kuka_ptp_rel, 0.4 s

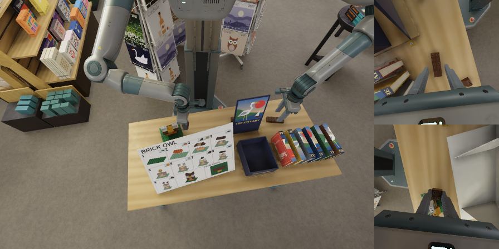R joints 54 23 -92 106 -127 83 -6, 455 -43 117, 0 1 -100, 100 2 1, 31. L joints 40 76 -96 113 -131 48 -35, 319 472 66, 0 0 -100, -100 -2 0, 52. Torso joints 919. Base. Camera 863 59 910, -46 -10 -88, -12 99 -5

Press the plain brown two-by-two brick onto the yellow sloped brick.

R: PTP_REL {A1 3.48, A2 9.38, A3 -2.78, A4 5.77, A5 2.05, A6 -3.20, A7 -18.74}
R: GRIP(0.3)
L: PTP_REL {A1 0.00, A2 0.02, A3 -0.01, A4 -0.06, A5 0.06, A6 -0.07, A7 -0.08}
